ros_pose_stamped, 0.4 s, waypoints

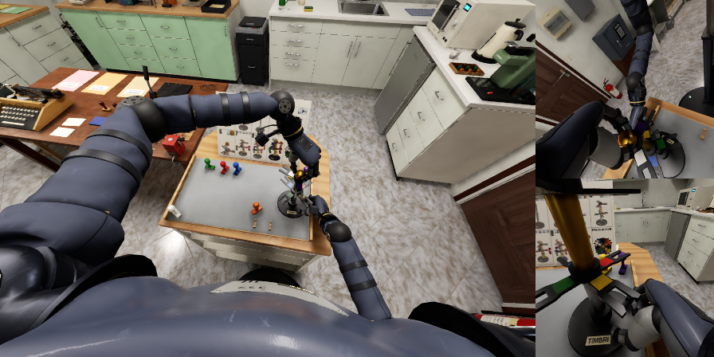R 444 -93 29, 22 58 -78, 94 -34 1, 22, tips 18 22 124, 16 73 125, 6 44 73, -10 41 65, -21 40 59. L 456 -50 240, 0 0 -100, 50 87 0, 21, tips 16 -28 124, 23 -64 125, 6 -65 125, -10 -43 56, -22 -42 51. Base. Head 8 57. Camera 117 10 717, 54 8 -84, 14 -99 0
right_pose: {position: {x: 0.4435, y: -0.0930, z: 0.0289}, orientation: {x: -0.772, y: -0.544, z: -0.274, w: 0.184}}
right_gripper: {position: 0.0216}
right_thumb: {thumb_x: 0.0177, thumb_y: 0.0216, thumb_z: 0.1243}
right_index: {index_x: 0.0159, index_y: 0.0727, index_z: 0.1254}
right_middle: {middle_x: 0.0061, middle_y: 0.0437, middle_z: 0.0725}
right_ring: {ring_x: -0.0099, ring_y: 0.0406, ring_z: 0.0650}
right_little: {little_x: -0.0210, little_y: 0.0396, little_z: 0.0587}
left_pose: {position: {x: 0.4556, y: -0.0497, z: 0.2401}, orientation: {x: 0.258, y: 0.966, z: 0.000, w: 0.000}}
left_gripper: {position: 0.0214}
left_thumb: {thumb_x: 0.0158, thumb_y: -0.0282, thumb_z: 0.1242}
left_index: {index_x: 0.0233, index_y: -0.0641, index_z: 0.1250}
left_middle: {middle_x: 0.0057, middle_y: -0.0650, middle_z: 0.1253}
left_ring: {ring_x: -0.0099, ring_y: -0.0433, ring_z: 0.0558}
left_little: {little_x: -0.0218, little_y: -0.0418, little_z: 0.0511}
base: {forward: 0.0000, left: 0.0000, turn_left: 0.000}
head: {pan: 0.139, tilt: 0.998}

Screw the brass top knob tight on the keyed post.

right_pose: {position: {x: 0.4420, y: -0.0933, z: 0.0218}, orientation: {x: -0.774, y: -0.543, z: -0.267, w: 0.187}}
right_gripper: {position: 0.0240}
right_thumb: {thumb_x: 0.0152, thumb_y: 0.0199, thumb_z: 0.1243}
right_index: {index_x: 0.0149, index_y: 0.0737, index_z: 0.1252}
right_middle: {middle_x: 0.0061, middle_y: 0.0437, middle_z: 0.0727}
right_ring: {ring_x: -0.0100, ring_y: 0.0406, ring_z: 0.0643}
right_little: {little_x: -0.0210, little_y: 0.0397, little_z: 0.0583}
left_pose: {position: {x: 0.4577, y: -0.0505, z: 0.2390}, orientation: {x: 0.283, y: 0.959, z: -0.002, w: -0.004}}
left_gripper: {position: 0.0235}
left_thumb: {thumb_x: 0.0158, thumb_y: -0.0260, thumb_z: 0.1242}
left_index: {index_x: 0.0234, index_y: -0.0662, index_z: 0.1249}
left_middle: {middle_x: 0.0057, middle_y: -0.0671, middle_z: 0.1253}
left_ring: {ring_x: -0.0100, ring_y: -0.0435, ring_z: 0.0555}
left_little: {little_x: -0.0214, little_y: -0.0418, little_z: 0.0513}
